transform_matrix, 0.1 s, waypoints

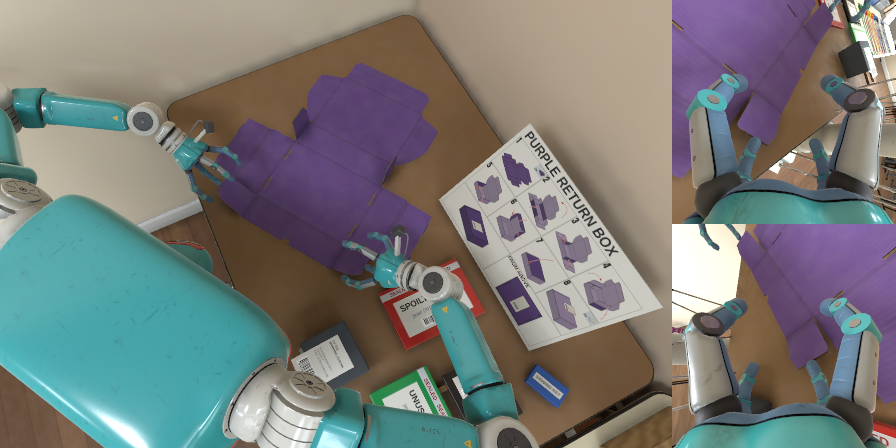R 349 -211 99, -1 82 -57, 2 -57 -82, 93, tips 0 -57 123, 56 0 123, 0 50 122, -56 0 123. L 341 169 97, 1 -81 -58, 1 -58 81, 95, tips 0 57 123, 56 0 123, 0 -52 123, -56 0 123. Base. Camera 122 -297 1018, 28 18 -94, 53 -85 -1
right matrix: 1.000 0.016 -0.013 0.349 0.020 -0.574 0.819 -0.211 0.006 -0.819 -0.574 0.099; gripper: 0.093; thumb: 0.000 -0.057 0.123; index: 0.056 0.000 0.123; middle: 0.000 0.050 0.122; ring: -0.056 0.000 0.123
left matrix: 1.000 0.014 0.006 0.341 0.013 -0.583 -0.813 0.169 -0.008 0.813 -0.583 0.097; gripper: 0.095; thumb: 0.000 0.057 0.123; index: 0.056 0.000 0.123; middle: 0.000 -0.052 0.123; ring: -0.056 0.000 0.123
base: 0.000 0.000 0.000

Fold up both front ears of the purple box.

right matrix: 1.000 0.013 -0.022 0.347 0.025 -0.541 0.841 -0.202 -0.001 -0.841 -0.541 0.098; gripper: 0.080; index: 0.057 0.000 0.123; middle: 0.000 0.037 0.124; ring: -0.057 0.000 0.123
left matrix: 1.000 0.012 0.001 0.340 0.007 -0.550 -0.835 0.160 -0.009 0.835 -0.550 0.096; gripper: 0.077; index: 0.057 0.000 0.123; middle: 0.000 -0.034 0.124; ring: -0.057 0.000 0.123
base: -0.001 0.000 -0.001
